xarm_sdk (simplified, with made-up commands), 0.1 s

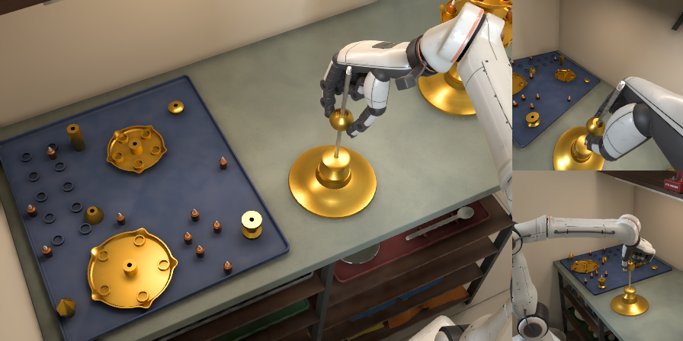R 502 -88 206, 0 29 -96, 100 9 2, 19, tips 21 39 176, 21 95 178, 9 64 89, -15 61 80, -31 60 72. Base. Camera -40 506 1182, 46 -34 -82, -60 -80 -1
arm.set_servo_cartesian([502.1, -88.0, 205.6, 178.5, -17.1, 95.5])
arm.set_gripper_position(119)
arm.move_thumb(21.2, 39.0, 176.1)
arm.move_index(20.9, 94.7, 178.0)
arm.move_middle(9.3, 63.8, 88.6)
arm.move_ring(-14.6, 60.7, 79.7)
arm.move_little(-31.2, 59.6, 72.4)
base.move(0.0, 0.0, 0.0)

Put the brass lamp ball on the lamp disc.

arm.set_servo_cartesian([501.7, -87.5, 162.2, 178.5, -16.9, 95.4])
arm.set_gripper_position(25)
arm.move_thumb(24.4, 57.9, 171.1)
arm.move_index(23.7, 76.5, 173.6)
arm.move_middle(9.3, 63.9, 88.6)
arm.move_ring(-14.2, 60.5, 79.0)
arm.move_little(-30.5, 59.6, 72.5)
base.move(-0.1, 0.1, 0.0)
